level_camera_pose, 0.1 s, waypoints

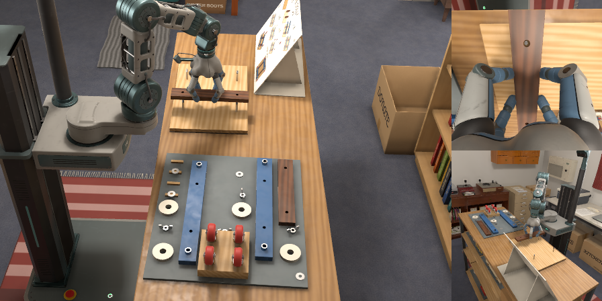R -40 1213 1656, 0 100 0, 73 0 68, 67, tips 0 -43 156, 43 0 157, 0 43 157, -42 0 157. Base. Camera 1308, 2 67 75, 100 -2 0
R490803664500600500573500568067t500500500i500500500m500500500r500500500 B500500500

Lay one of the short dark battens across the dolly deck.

R490805664500600500573500568052t500520493i467500487m500467487r532500487
